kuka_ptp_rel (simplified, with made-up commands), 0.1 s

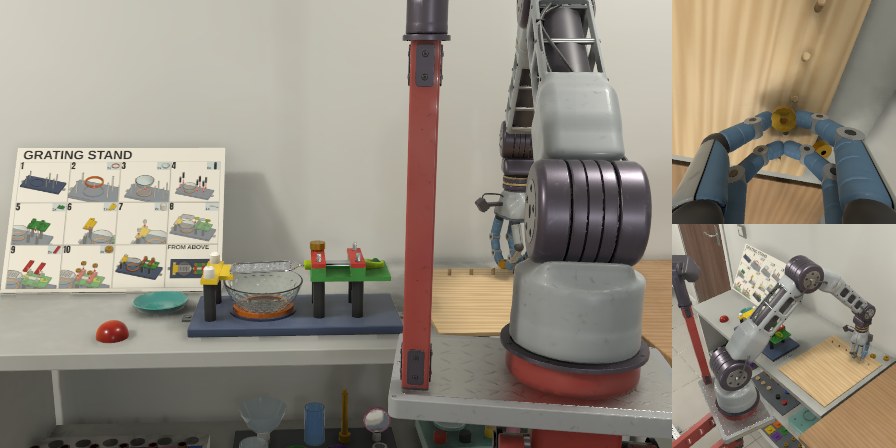R joints -1 44 95 0 41 -25, 877 14 879, 0 0 -100, 90 44 0, 20, tips 18 -18 146, 18 18 146, -18 5 141, -18 -6 142. Torso joints 428. Base. Camera -589 170 1281, 96 14 -22, 15 -99 0

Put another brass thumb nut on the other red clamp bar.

PTP_REL {A1 -0.06, A2 -1.94, A3 -0.04, A4 -0.02, A5 1.94, A6 -0.93}
GRIP(5.6)
